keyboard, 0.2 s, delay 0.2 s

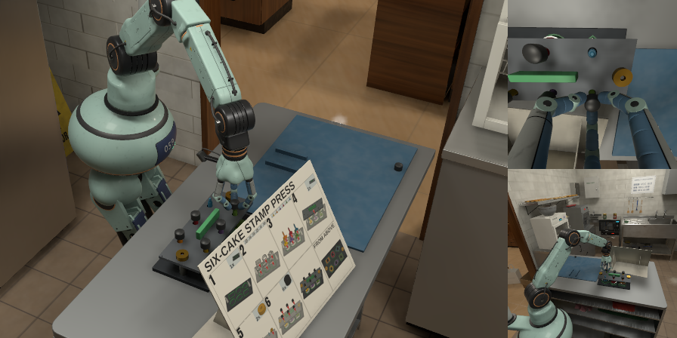R -28 1109 1306, 0 100 -1, 83 0 56, 20, tips 0 -18 146, 16 9 146, -15 8 146. Base. Camera 1211, 1 61 79, 100 -2 0

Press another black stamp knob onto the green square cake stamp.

> x15 thumb 0 2 -1 index -3 -2 -2 middle 3 -2 -2
